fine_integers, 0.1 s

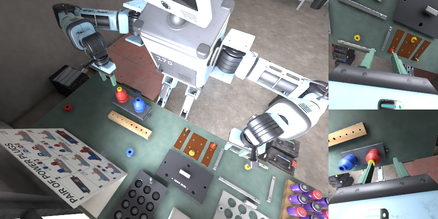R 353 -230 158, 0 1 -100, -1 -100 -1, 56. L 363 428 144, -1 -2 -100, 10 -99 2, 48. Base. Camera 686 270 754, -47 -25 -85, -51 86 3
35348,-23012,15826,-31342,104,-7,5573,36256,42805,14363,31216,1598,-101,4832,0,0,0

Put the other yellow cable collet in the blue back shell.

36431,-28675,16626,-31397,104,100,6473,34953,48422,11763,31137,3233,23,3932,-17,-5,0
